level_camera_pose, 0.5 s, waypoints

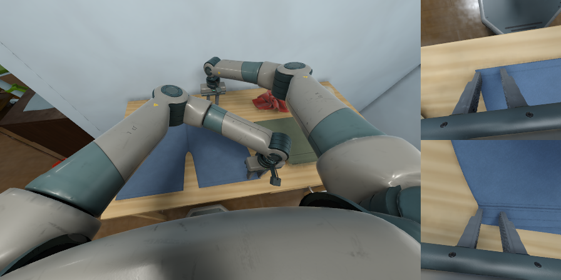R 13 620 624, 0 100 0, -99 0 -15, 33. L 197 621 206, 0 100 0, -99 0 -15, 38. Base. Head -9 57. Camera 1435, 0 84 54, 100 0 0
R503655406500600500401500485033 L549655301500600500401500485038 B500500500 E500500

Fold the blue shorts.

R503656406500600500401500485022 L549656301500600500401500485023
